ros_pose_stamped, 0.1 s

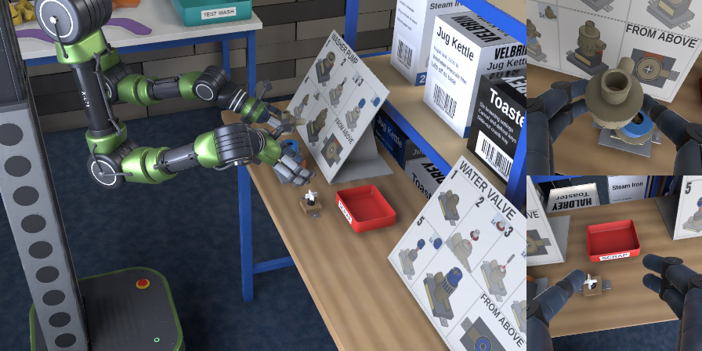R 530 -406 1028, 78 -7 -62, -9 -100 0, 60, tips 0 -40 145, 12 38 146, -12 38 146. L 579 -142 991, 80 13 -59, 16 -99 -1, 48, tips 0 32 144, 12 -33 147, -12 -32 146. Base. Camera 54 -1584 1904, 25 78 -58, 95 -31 -1
right_pose: {position: {x: 0.5303, y: -0.4055, z: 1.0279}, orientation: {x: 0.899, y: -0.040, z: 0.436, w: 0.021}}
right_gripper: {position: 0.0603}
right_thumb: {thumb_x: 0.0000, thumb_y: -0.0396, thumb_z: 0.1452}
right_index: {index_x: 0.0115, index_y: 0.0379, index_z: 0.1464}
right_middle: {middle_x: -0.0115, middle_y: 0.0378, middle_z: 0.1464}
left_pose: {position: {x: 0.5793, y: -0.1420, z: 0.9912}, orientation: {x: -0.890, y: -0.069, z: -0.450, w: 0.038}}
left_gripper: {position: 0.0477}
left_thumb: {thumb_x: 0.0000, thumb_y: 0.0323, thumb_z: 0.1442}
left_index: {index_x: 0.0115, index_y: -0.0326, index_z: 0.1465}
left_middle: {middle_x: -0.0115, middle_y: -0.0324, middle_z: 0.1464}
base: {forward: 0.0000, left: 0.0000, turn_left: 0.000}

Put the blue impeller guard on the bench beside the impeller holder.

right_pose: {position: {x: 0.5397, y: -0.3654, z: 1.0339}, orientation: {x: 0.898, y: -0.042, z: 0.437, w: 0.036}}
right_gripper: {position: 0.0609}
right_thumb: {thumb_x: 0.0000, thumb_y: -0.0398, thumb_z: 0.1450}
right_index: {index_x: 0.0115, index_y: 0.0382, index_z: 0.1464}
right_middle: {middle_x: -0.0115, middle_y: 0.0382, middle_z: 0.1464}
left_pose: {position: {x: 0.5805, y: -0.1075, z: 0.9914}, orientation: {x: -0.890, y: 0.024, z: -0.455, w: -0.010}}
left_gripper: {position: 0.0328}
left_thumb: {thumb_x: 0.0000, thumb_y: 0.0004, thumb_z: 0.1327}
left_index: {index_x: 0.0115, index_y: -0.0055, index_z: 0.1384}
left_middle: {middle_x: -0.0115, middle_y: -0.0054, middle_z: 0.1383}
base: {forward: 0.0000, left: 0.0002, turn_left: 0.000}
